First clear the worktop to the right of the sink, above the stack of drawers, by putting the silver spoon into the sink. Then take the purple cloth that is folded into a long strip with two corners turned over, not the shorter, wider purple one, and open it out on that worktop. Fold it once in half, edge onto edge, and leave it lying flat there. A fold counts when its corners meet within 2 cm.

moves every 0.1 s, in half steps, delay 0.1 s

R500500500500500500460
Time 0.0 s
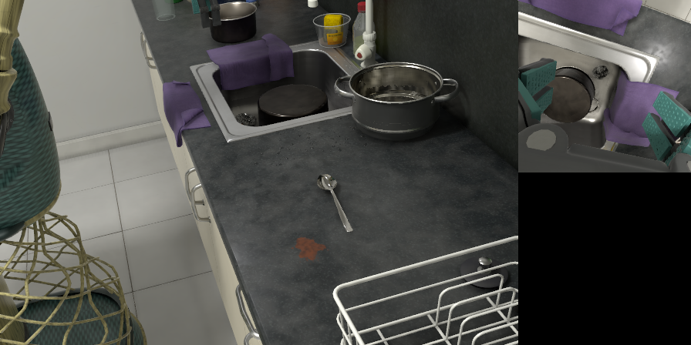C533 R453651674500600499474501597112e388541587

R503500493500498500460
R508502479500494500460
R518504458500488500460
R527506435500484500474
R535508419500480500500
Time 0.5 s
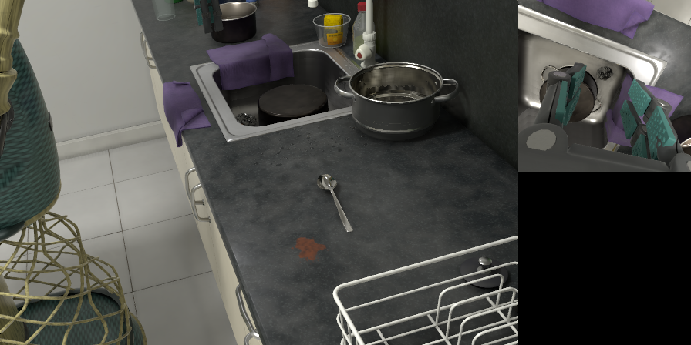C533 R457652665500600499467501594046e391540580

R539510408500476500500
R541510402500474500500
R542510400500472500500e536502411
R543510398500472500500e536506411
R542510400500474500500e530506415
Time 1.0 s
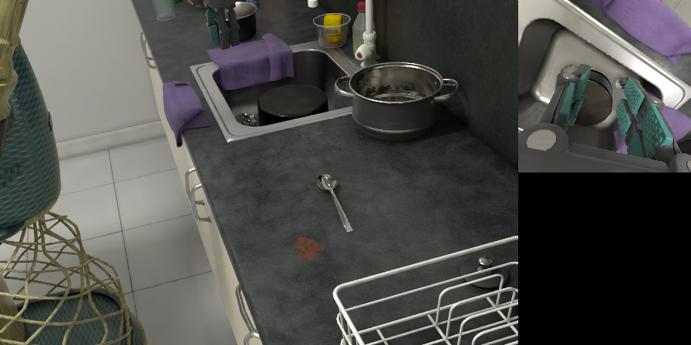C533 R467655639500600500445500583046e399540557

R544508401498474499500e527510416
R541510402498474499500e525514416
R541510402498474499500e523516417
R541510402498474499500
R541510402500474500500
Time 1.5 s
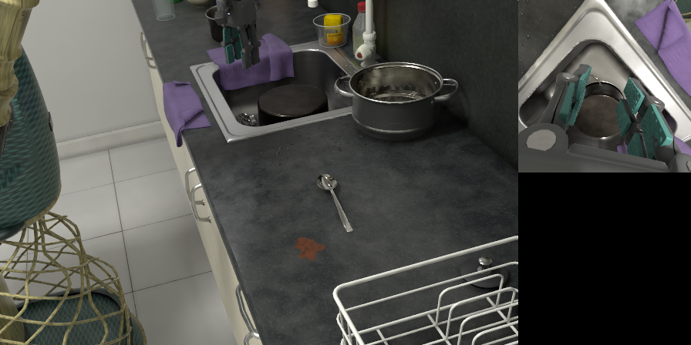C533 R479657612500600500426500567046e406544533

R541510402500474500500
R544510401498474499500
R543508403498474499500e514530418
R541508402498474499500
R541510402500474500500
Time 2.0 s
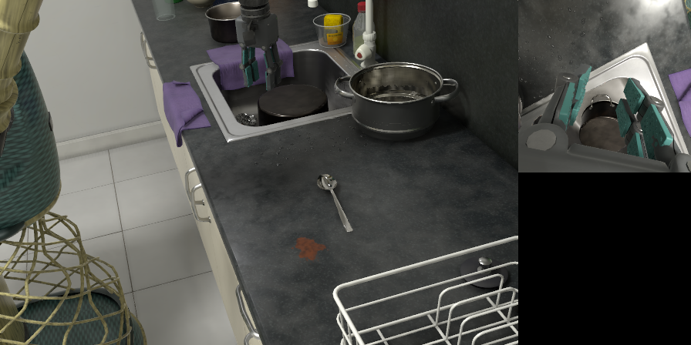C533 R490660585500600500412500547046e410552510

R541510402501474498500
R541510402499472497500
R542508400498472499500e506540427
R544510401498474499500e508544428
R544512401498474499500
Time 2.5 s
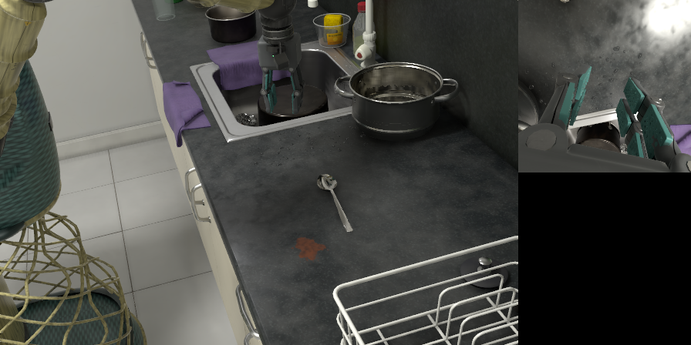C533 R501663558500600500403500523046e411562490

R541510402500474500500
R540508404500474500500
R541510402498474499500e502544445
R544510401498474499500e503546448
R543510403498474499500e501544453
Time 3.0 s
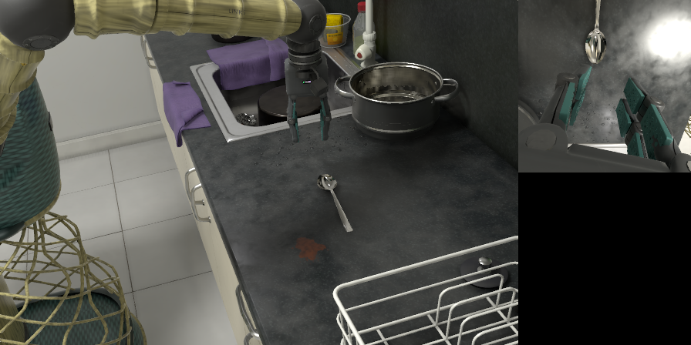C533 R513666531499600500400499499046e412574474

R538516410499474497500
R532526422499476497500
R523546445498484499500
R512570473
R505576493
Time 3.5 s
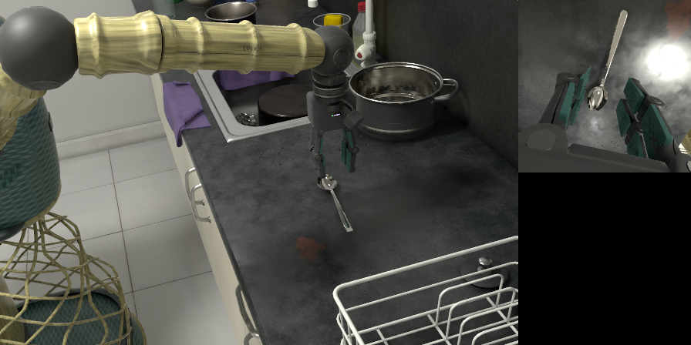C533 R520677513500600500402500481046e414584467

R500558500e515522495
R497532501
R499512502
hold
hold
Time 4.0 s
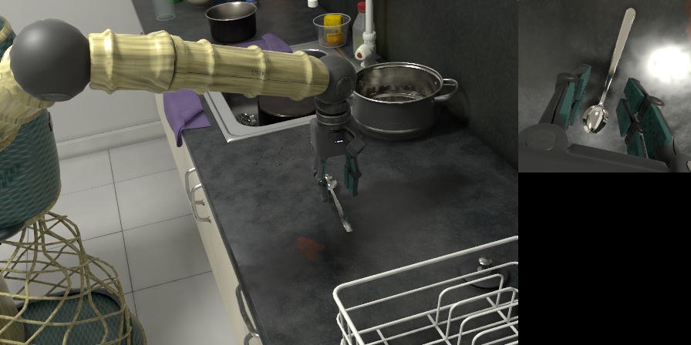C533 R520685512500600500402500482046e417587466

hold
hold
hold
R499496502
hold
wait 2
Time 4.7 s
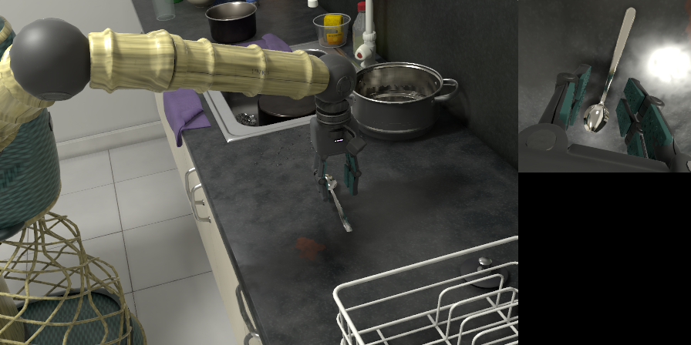C533 R520685513500600500402500482046e417587466

R497500501
R496504500500498500500
R496506500
R496508500
R496508499
R498510499
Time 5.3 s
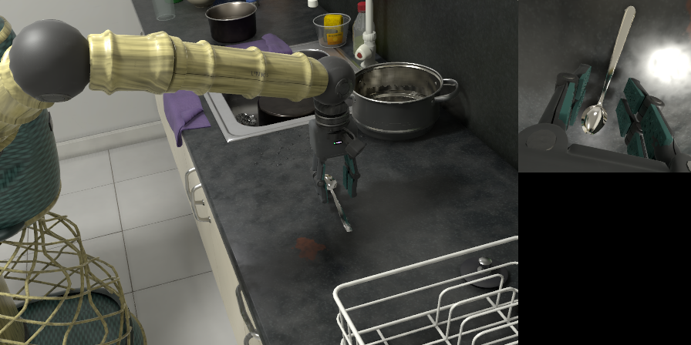C533 R520687512500600500402500481046e416588466

R497510501
R499510502
R499510502
R499510502
R499510502
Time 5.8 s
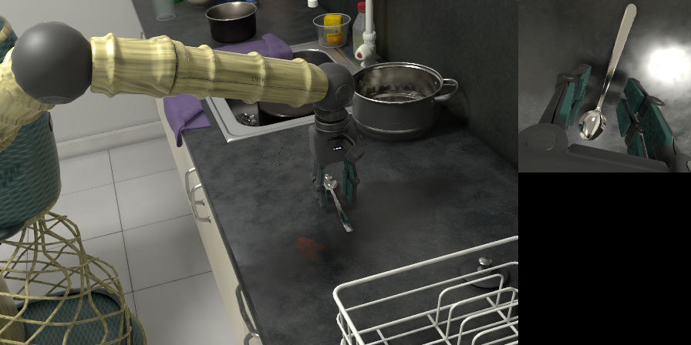C533 R519690512500600500402500481046e417588466

R499510502
R499510502
R499510502
R497510501
R499498502
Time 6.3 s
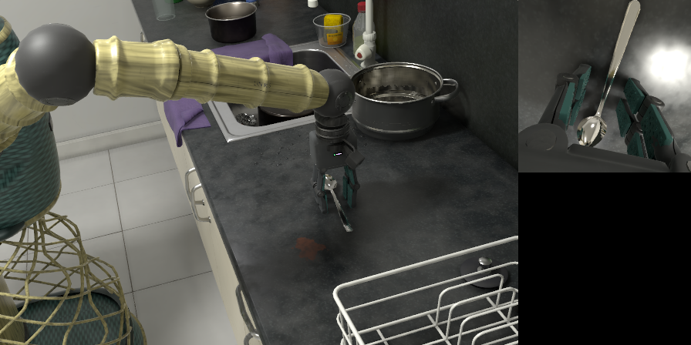C533 R519692512500600500402500481046e418589466

hold
hold
hold
hold
hold
R498500499500500500462
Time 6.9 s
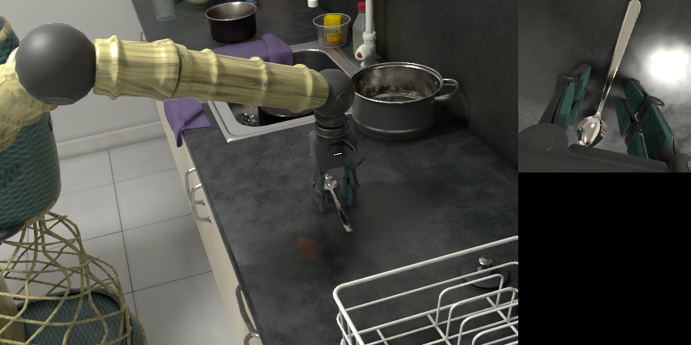C533 R519692512500600500402500481046e418589466

hold
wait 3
R499500502
hold
hold
R499478502
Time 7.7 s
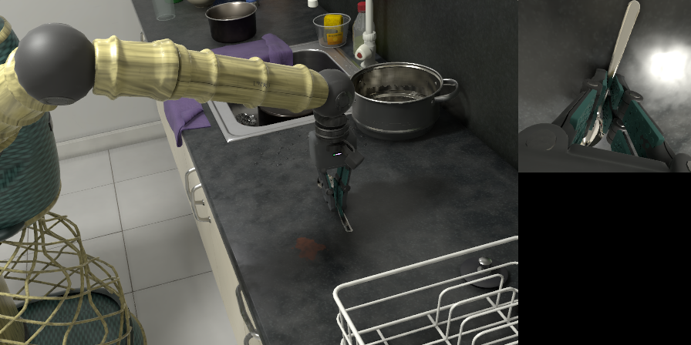C533 R519692512500600500402500481008e418589466

R499454502
R499424504
R496412509e478474500
R495422526500506500500
R491446541502516501500
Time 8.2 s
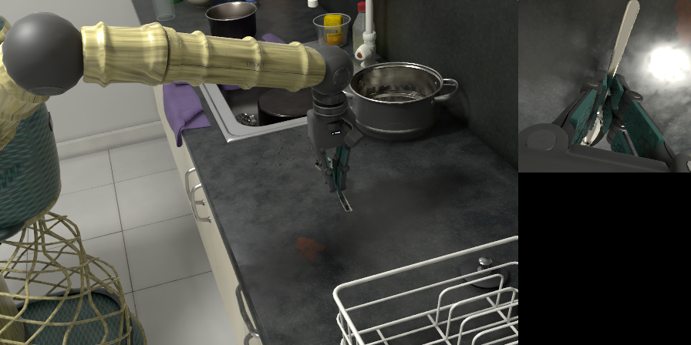C533 R519676514500600500402500481008e413583467

R488470553500526500500
R486486561499534502500
R485494569499538502500
R483496575500538500500e508470546
R483496579500536500500
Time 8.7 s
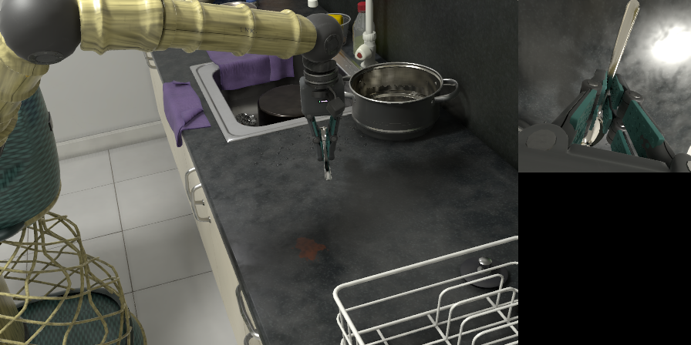C533 R516671529500600500400500510008e415573478

R481496578502536501500
R483496579502538501500
R482496577502538501500
R481496578500536500500e508470559
R484496577500536500500
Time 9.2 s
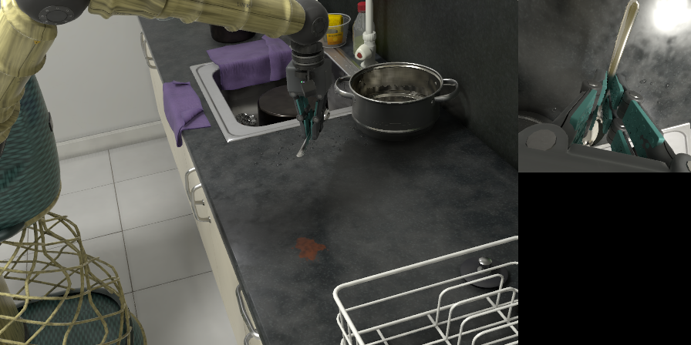C533 R511670550500600500410500543008e417564494

R483496579502536501500
R482498577502536501500
R482496577500538500500
R482496577500538500500e502476569
R483496579502538501500
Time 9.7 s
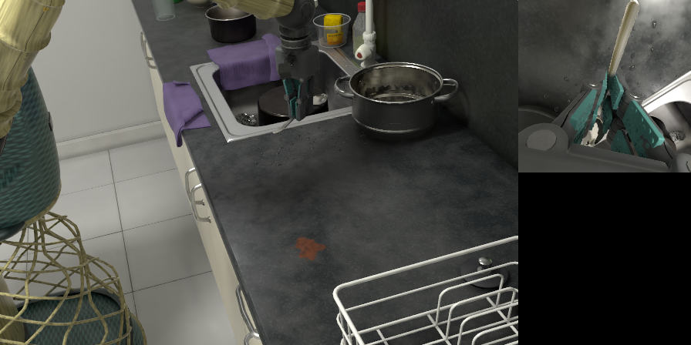C533 R507669571500600500430500571008e417556513

R484498577502536501500
R484498575500536500500
R486498572500536500500
R489500562500536500500
R494506555502536501500
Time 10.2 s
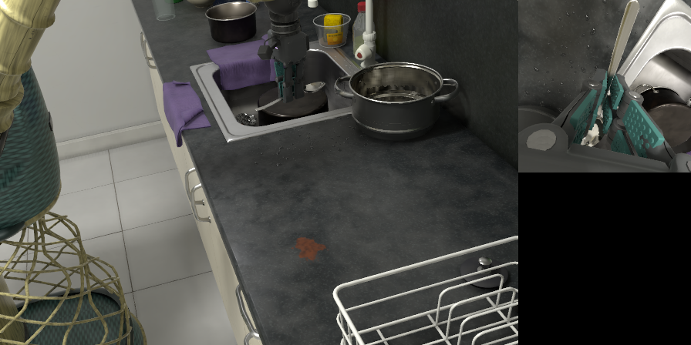C533 R503669591500600500459500591008e417551533

R501516565502526501500e513506556
R509528578500514500500e526520561
R524542584e538534568
R534554579e547544567
R538558570
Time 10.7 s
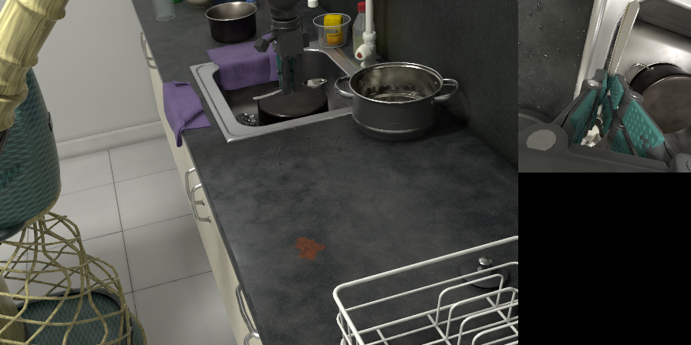C533 R506677611500600500474500597008e425558551

R537554561
R529542547
R520528533
R510514514
hold
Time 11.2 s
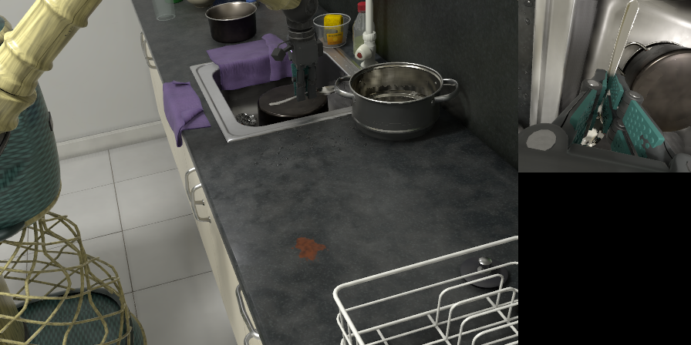C533 R514688623500600500474500597008e433567561

R500498500
hold
R500502500
R500516500
R502534501
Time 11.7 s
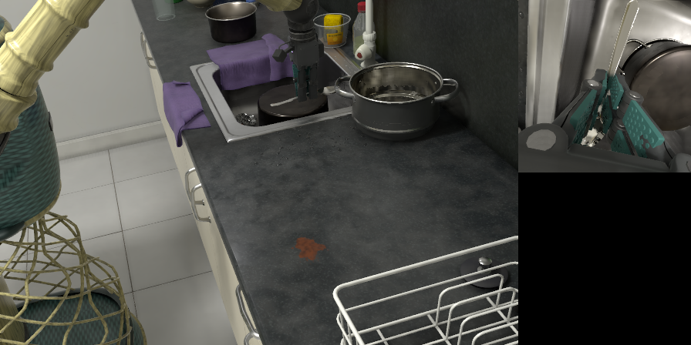C533 R514689624500600500474500597008e433568561

R502556501
R502568501500502500500
R501574498
R501576498
R500576500
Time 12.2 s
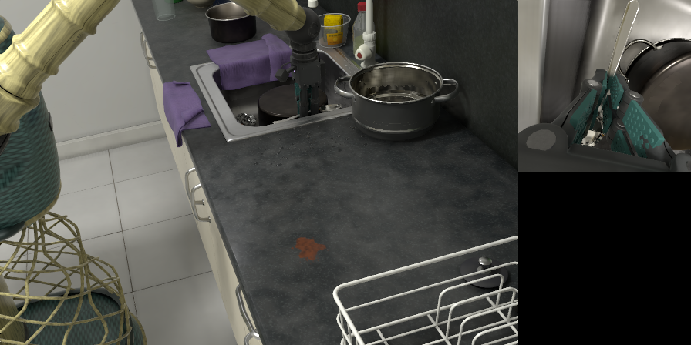C533 R515705623500600500475500597008e439576565

R499576502e528542511
R499572502
R500566500
R500550500
R498534499
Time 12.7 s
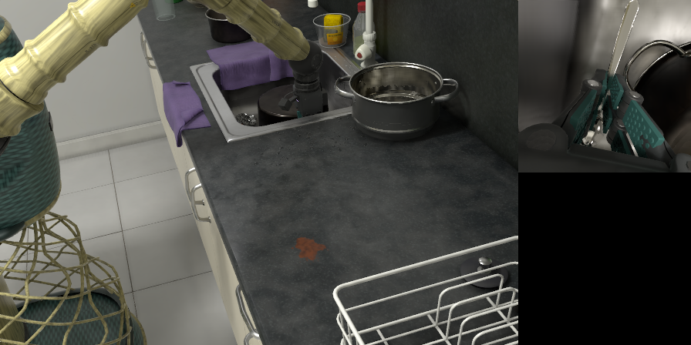C533 R514725624500600500475500597008e445586568

R500516500
hold
hold
hold
R500500500
R500506500
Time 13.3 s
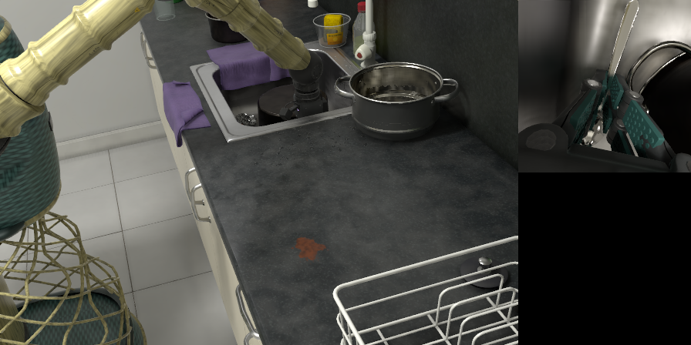C533 R515728624500600500475500597008e446587569

R500510500
R500510500
R500510500
R498510499
R499510502
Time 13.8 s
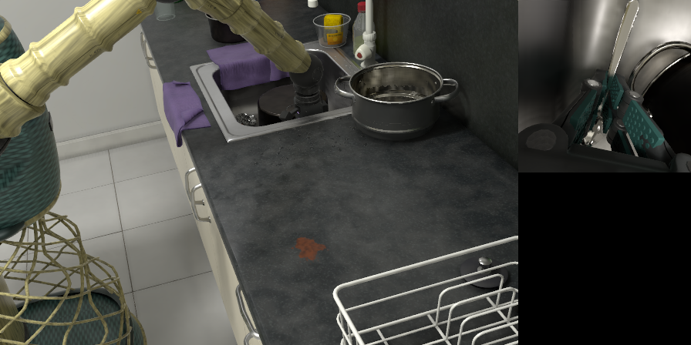C533 R515731623500600500475500597008e447589570

R499510502
R500510500
R500500500
hold
hold
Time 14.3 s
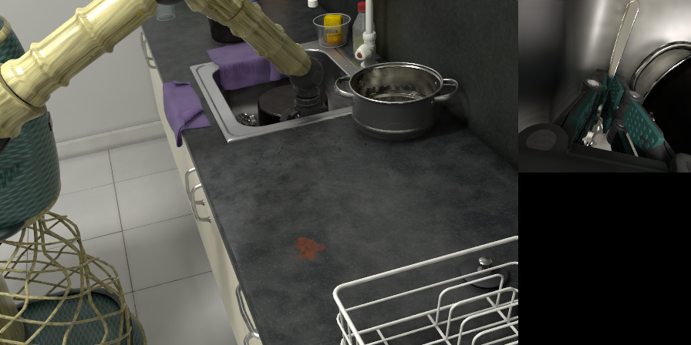C533 R515732624500600500475500597008e447590570

R498498499
hold
hold
R500500500500500500510
hold
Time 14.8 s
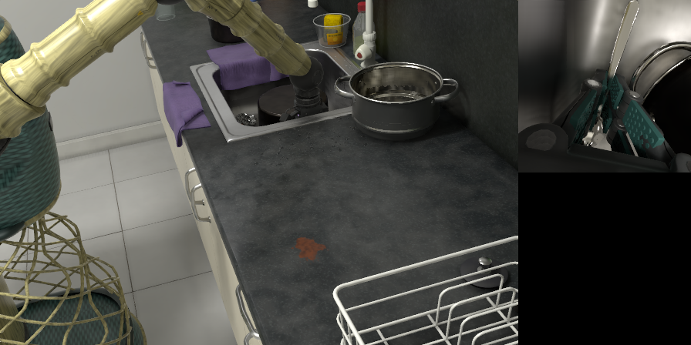C533 R515732624500600500475500597013e447590570

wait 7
R498502499
hold
hold
R500480500
R500456500
R500426500
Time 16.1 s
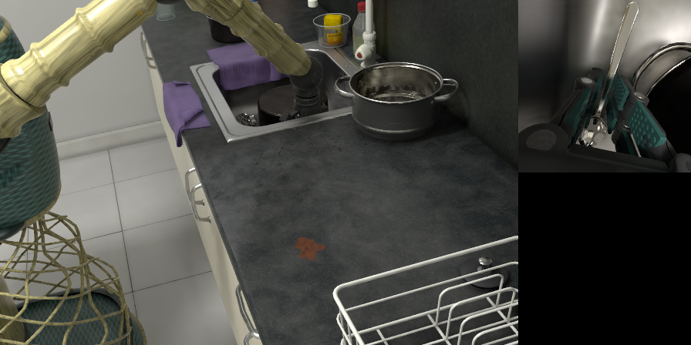C533 R515730623500600500475500597018e446587569

R499408502
R499398502
R500394500
R500392500e469450475
R499392502e469454475
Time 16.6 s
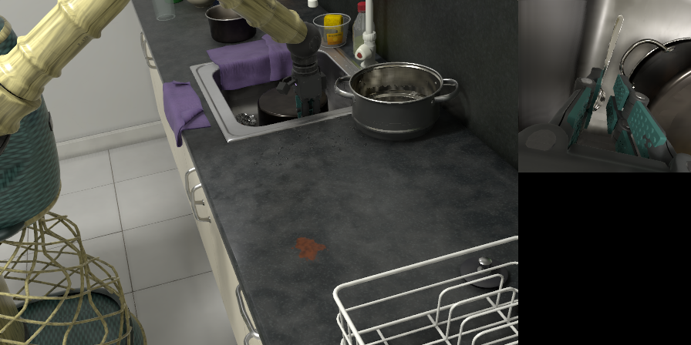C533 R515704623501600500475500597018e437573564

R497394501499500502500e467456479
R494396500e464458482
R474408501500494500500e460454481
R450428502500486500500e455452477
R424456503498478499500e456452475
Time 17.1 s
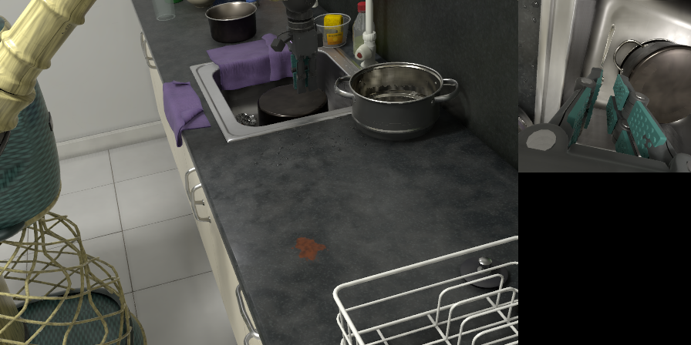C533 R511678624500600500472500596018e426560558

R405480503497472501500e456456470
R395494501499470502500
R393498500499470502500
R392498502499470502500
R392498504499468502500
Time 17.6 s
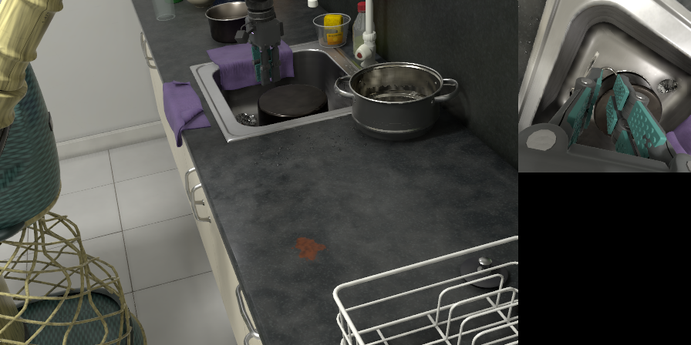C533 R485673624500600500448501586018e413548551

R392498504502468501500
R392498502502470501500e463474469
R396502497499470502500e470480467
R401506490499468502500
R411514481499468502500
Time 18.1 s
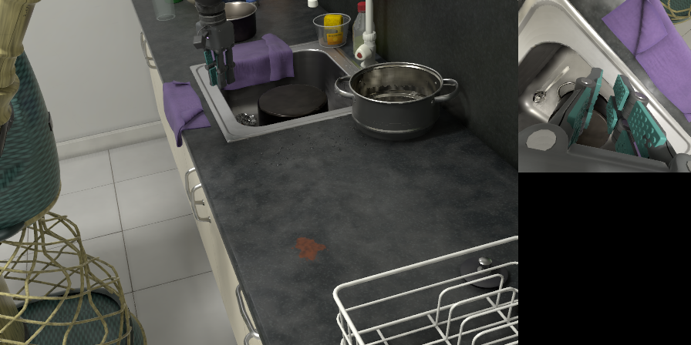C533 R457673624501600500426501567018e403541544

R418520473499470502500
R438520477501476503500
R458516482501484503500
R480508490499492502500
R493502497
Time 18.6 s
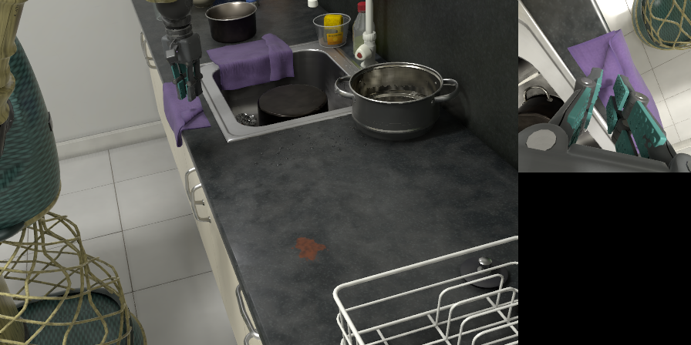C533 R440678619500600500413500549018e399539539

hold
R502500501500500500500
R500502500500500500540
R499516497500500500540
R498532493501502498540
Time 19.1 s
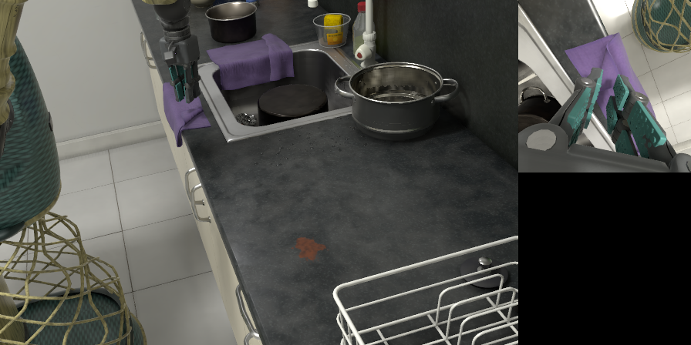C533 R439678619500600500413500549023e400540539

R498542493501502498528
R498542493500502500500
R499538497e522512517
R500532500
R500518500
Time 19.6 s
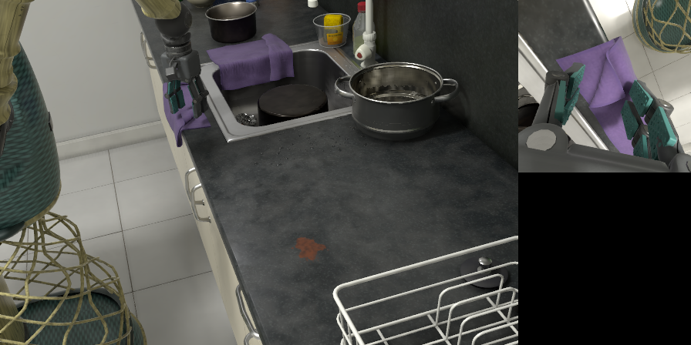C533 R439689617500600500414500550060e404542544

hold
hold
hold
R500500500500500500460
R500500500500500500460
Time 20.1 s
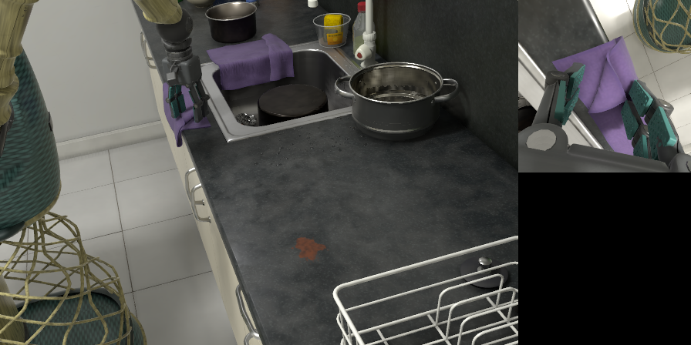C533 R439690617500600500414500550060e404542545

R500500500500500500460
R500500500500500500466
hold
hold
hold
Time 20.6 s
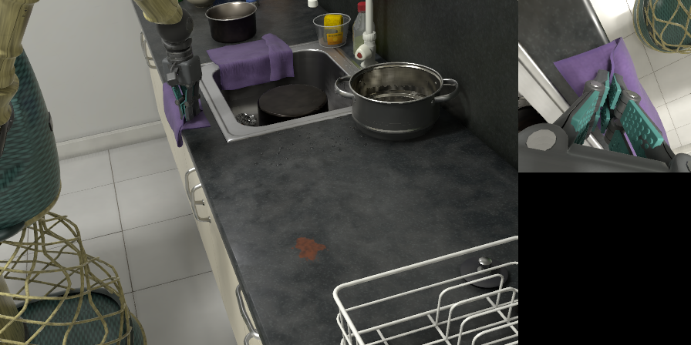C533 R439690617500600500414500550003e404542545

hold
R506490485
R515480467
R523478445
R529482428
R533490418
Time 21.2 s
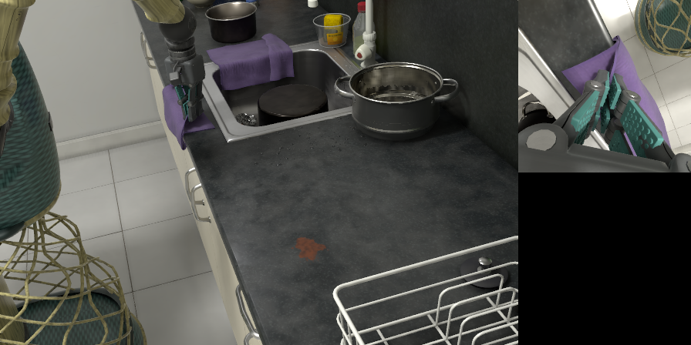C533 R444686606500600501414500550003e403542533

R532496416e496506426
R528500419e496508430
R528500427
R521498444
R517498461
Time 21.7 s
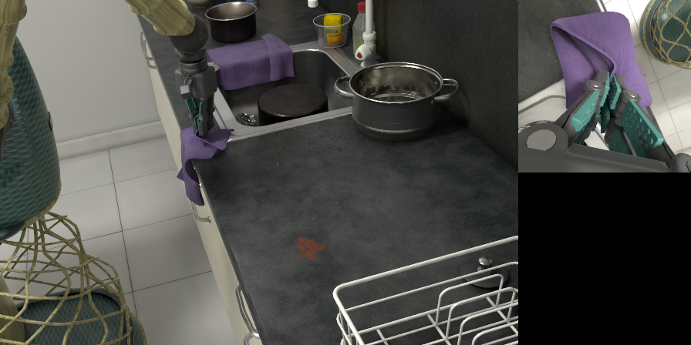C533 R451686586500600501414499550003e401544515

R507500481
hold
hold
hold
hold
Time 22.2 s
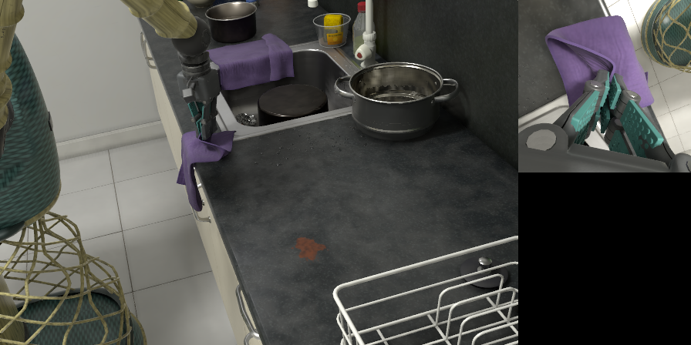C533 R452686583500600500414500550003e401544513

hold
hold
hold
hold
hold
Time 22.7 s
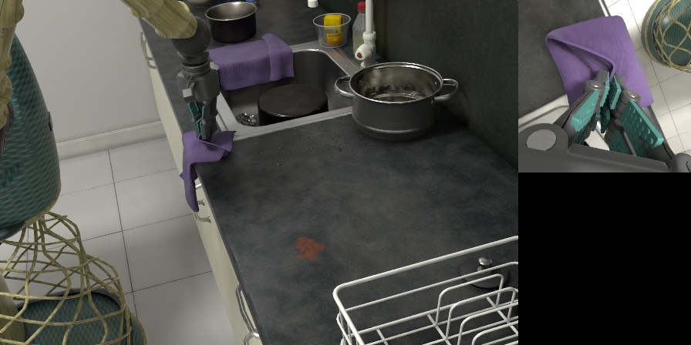C533 R452686583500600500414500550003e401544513

hold
hold
hold
hold
hold
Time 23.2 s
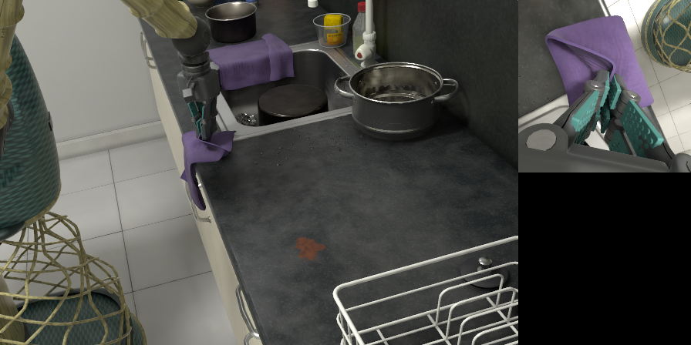C533 R452686583500600500414500550003e401544513

hold
hold
hold
hold
hold
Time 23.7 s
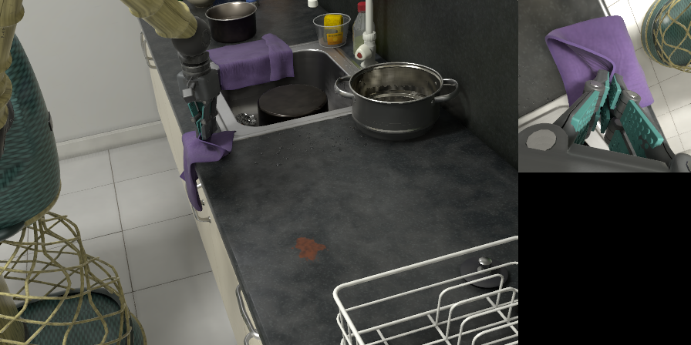C533 R452686583500600500414500550003e401544513

hold
hold
hold
hold
hold
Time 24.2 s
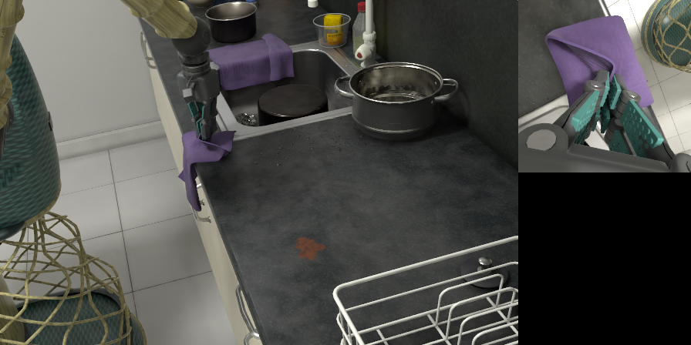C533 R452686583500600500414500550003e401544513

hold
hold
hold
hold
hold
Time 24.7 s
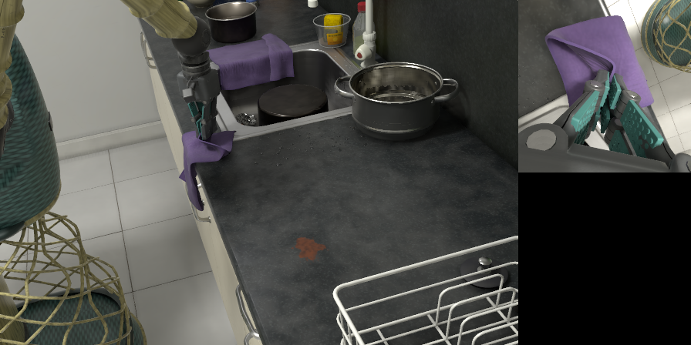C533 R452686583500600500414500550003e401544513

hold
hold
hold
hold
hold
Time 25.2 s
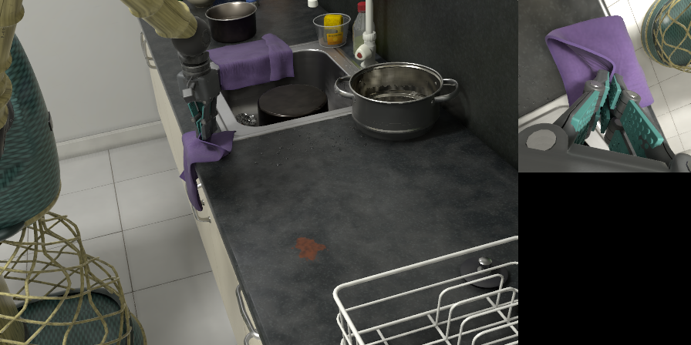C533 R452686583500600500414500550003e401544513

hold
hold
R504500500
R521498491500498500500
R539498481500496500500
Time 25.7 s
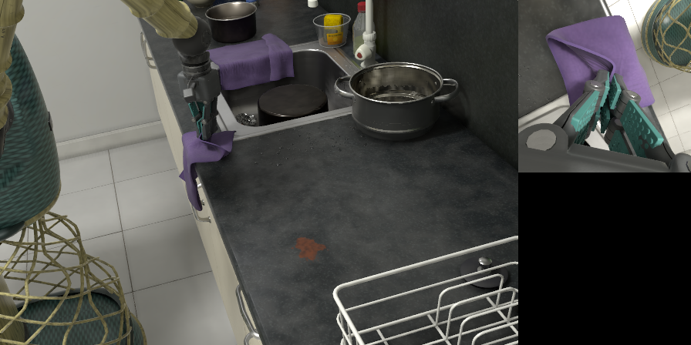C533 R454685583500600500413500550003e401545513

R558500471500494500500
R568500466501492498500
R574498464501492498500e527532463
R574498464499492497500e528532466
R572500463498492499500e526532471
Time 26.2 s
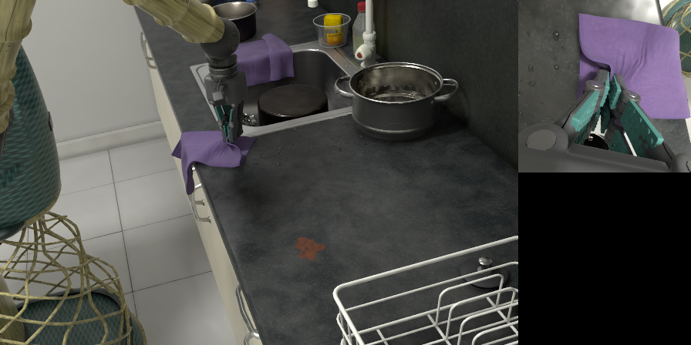C533 R472685573500600500410500544003e408553503

R572498463498492499500e524530475
R570498462501494498500e524528477
R571498460501494498500e524528477
R571500458500494500500
R571500458498494499500
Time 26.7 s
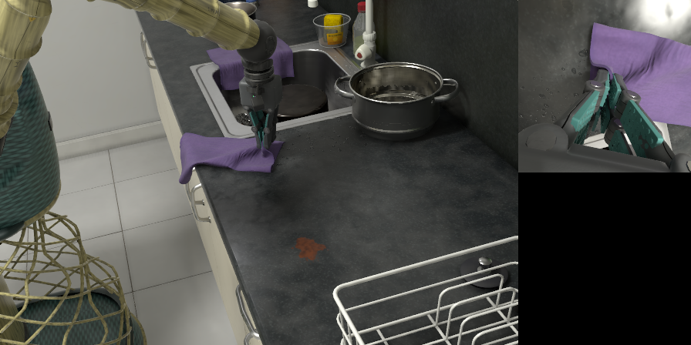C533 R491685563500600501408499538003e415561496

R569500458499494497500
R567498457499494497500
R568498455501494498500
R568500455500494500500
R568500455498494499500e525536486
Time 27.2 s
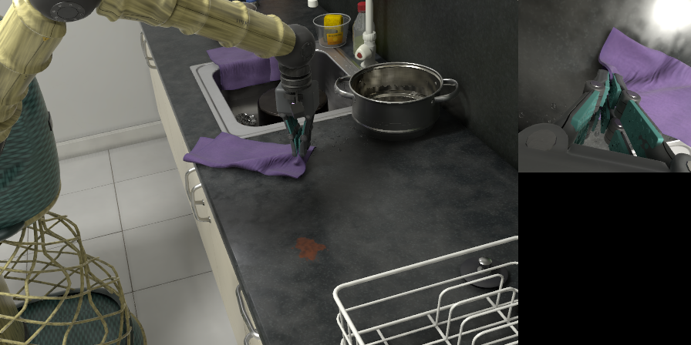C533 R510685550500600501406499533003e421569492

R564500460499494497500e524534488
R552500468501494498500
R537498475
R518500487
R505498498
